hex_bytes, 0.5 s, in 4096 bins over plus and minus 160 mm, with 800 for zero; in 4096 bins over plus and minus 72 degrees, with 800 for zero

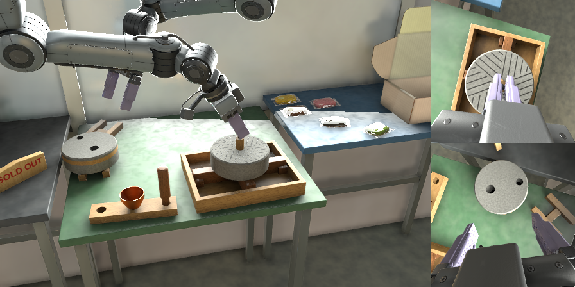R -278 453 1016, -35 89 -29, -64 0 77, 94. L 54 479 875, 46 88 13, 29 -1 -96, 9. Base. Camera 1346, -1 51 86, 100 2 0

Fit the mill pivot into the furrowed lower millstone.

8008008008008008000007C87FE872800800800FF8800800800
